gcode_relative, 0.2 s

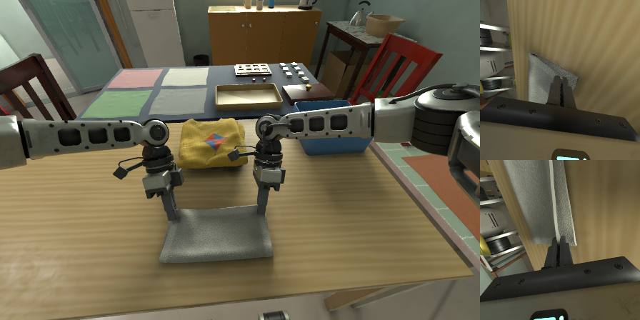R 373 -89 789, -52 15 -84, 85 -2 -52, 3. L 379 138 790, -53 -9 -85, 85 -2 -53, 3. Base. Head -6 46. Camera 120 -8 1236, 69 -7 -72, -10 -99 0

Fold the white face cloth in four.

T1 G91 G1 X1.3 Y-0.6 Z-0.7 A0.2 B0.4 C0.0 S0.0
T2 G91 G1 X1.9 Y-0.8 Z-1.9 A0.0 B0.2 C0.0 S0.0
